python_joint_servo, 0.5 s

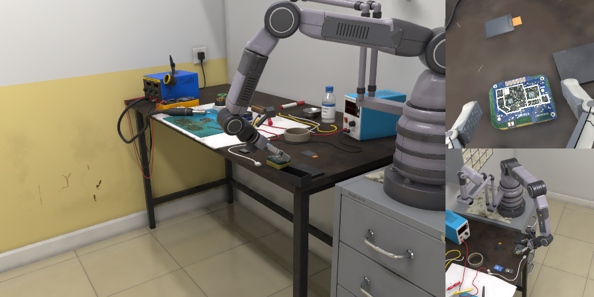R joints 44 72 85 -36 68 -17, 195 -343 786, -77 0 -64, 0 100 -1, 78. Camera 897 554 1208, -47 -82 -33, -85 52 -5
arm.servo_j([0.776, 1.264, 1.479, -0.625, 1.184, -0.291])
arm.gripper.move(0.078)

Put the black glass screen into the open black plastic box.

arm.servo_j([0.870, 1.164, 1.667, -0.706, 1.039, -0.270])
arm.gripper.move(0.056)
